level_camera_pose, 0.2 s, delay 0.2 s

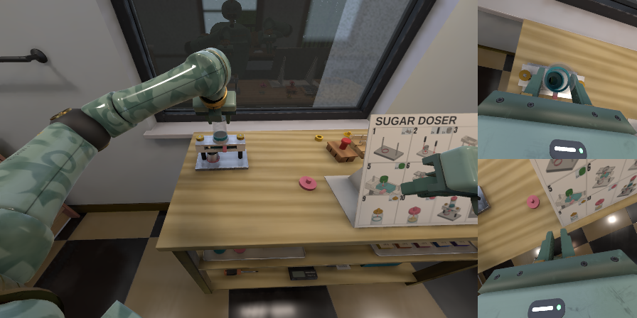R 307 221 168, 8 87 48, 98 1 -19, 14. L -66 254 479, -2 81 58, 100 -1 4, 48. Base. Camera 437, 0 67 75, 100 0 0
R577555292508587548598501481014 L484564370498581558600499504048 B500500500

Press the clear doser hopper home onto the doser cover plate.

L484563370500582558600498504077
